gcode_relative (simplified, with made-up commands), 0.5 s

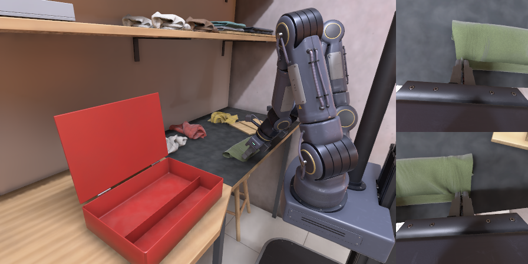R 326 -158 26, 49 -6 -87, -11 -99 0, 3. L 346 33 29, 50 -6 -86, -11 -99 0, 3. Base. Camera 57 845 471, 51 -77 -38, -83 -56 2

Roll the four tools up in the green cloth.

T1 G91 G1 X-0.1 Y-0.2 Z-0.6 A0.0 B0.0 C0.0 S8.9
T2 G91 G1 X1.0 Y0.9 Z0.7 A0.0 B0.0 C0.0 S8.8
